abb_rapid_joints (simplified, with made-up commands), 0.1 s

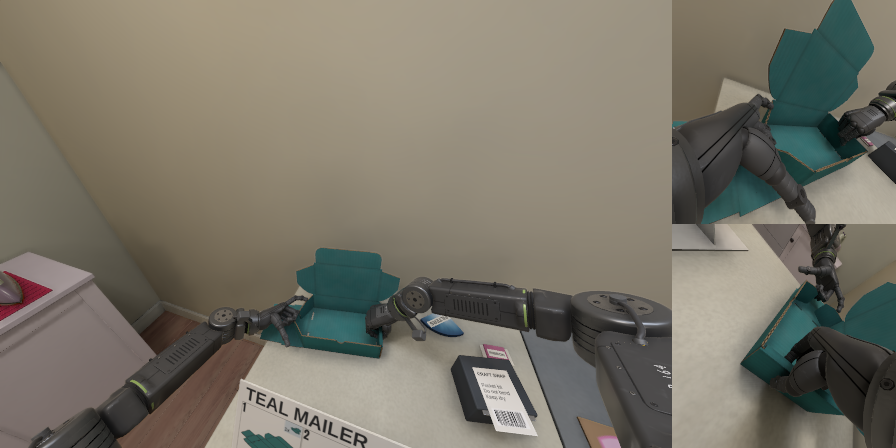R joints 72 50 -102 96 95 -37 -37, 480 -159 835, -1 -8 -100, 27 96 -8, 2, tips 12 26 105, 15 42 100, 5 40 57, -8 36 46, -19 35 44. L joints 37 32 -55 66 130 -46 -15, 525 57 856, -38 -86 -34, -92 39 6, 81, tips 10 26 96, 22 -112 83, 5 -39 65, -9 -34 56, -18 -33 50. Torso joints 759. Base. Camera 140 -7 1449, 83 -8 -55, -10 -100 0
T_ROB_R: MoveAbsJ [72.1,49.8,-102.3,95.6,94.9,-37.2,-37.5], v10, fine, tool0;
T_ROB_R: g_MoveTo 2.3;
T_ROB_R: Set_thumb [12.1,26.4,105.3];
T_ROB_R: Set_index [14.8,42.3,100.0];
T_ROB_R: Set_middle [4.9,40.3,56.7];
T_ROB_R: Set_ring [-8.4,36.4,45.6];
T_ROB_R: Set_little [-18.7,34.6,43.6];
T_ROB_L: MoveAbsJ [36.7,31.7,-55.1,66.4,130.0,-46.2,-14.9], v10, fine, tool0;
T_ROB_L: g_MoveTo 80.6;
T_ROB_L: Set_thumb [10.0,25.7,95.7];
T_ROB_L: Set_index [22.4,-112.1,83.1];
T_ROB_L: Set_middle [5.2,-39.3,64.8];
T_ROB_L: Set_ring [-8.8,-34.0,56.3];
T_ROB_L: Set_little [-17.8,-32.8,49.8];
Set_torso [759.0];
Set_base [0.0,0.0,0.0];

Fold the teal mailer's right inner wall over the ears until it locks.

T_ROB_R: MoveAbsJ [69.2,52.0,-99.5,95.4,101.0,-35.1,-44.3], v150, fine, tool0;
T_ROB_R: g_MoveTo 0.0;
T_ROB_R: Set_thumb [17.5,64.4,84.6];
T_ROB_R: Set_index [16.8,33.4,95.6];
T_ROB_R: Set_middle [4.9,39.2,55.5];
T_ROB_R: Set_ring [-8.3,36.4,47.8];
T_ROB_R: Set_little [-17.7,34.7,42.5];
T_ROB_L: MoveAbsJ [36.6,31.8,-55.1,66.5,130.1,-46.1,-14.8], v20, fine, tool0;
T_ROB_L: Set_thumb [10.3,25.5,95.7];
T_ROB_L: Set_index [21.4,-111.4,82.1];
T_ROB_L: Set_middle [5.2,-39.5,65.5];
T_ROB_L: Set_ring [-8.8,-34.1,56.4];
T_ROB_L: Set_little [-17.2,-32.0,49.1];
